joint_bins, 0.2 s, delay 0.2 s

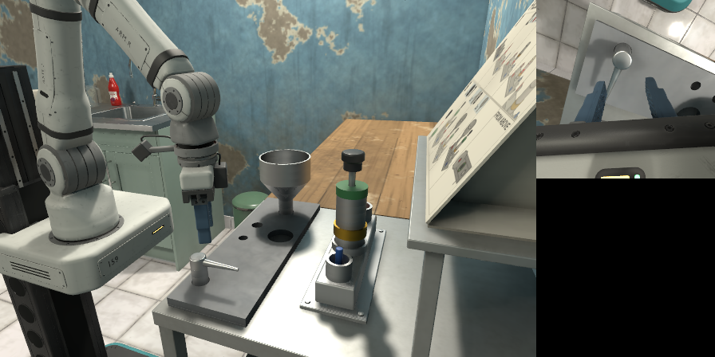R joints 11 9 124 0 48 141, 451 -74 124, 0 0 -100, -47 88 0, 48. Torso joints 470. Camera 774 -539 417, -37 86 -35, 92 38 -4

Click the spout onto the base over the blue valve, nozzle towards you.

129 128 129 129 127 127 111 128
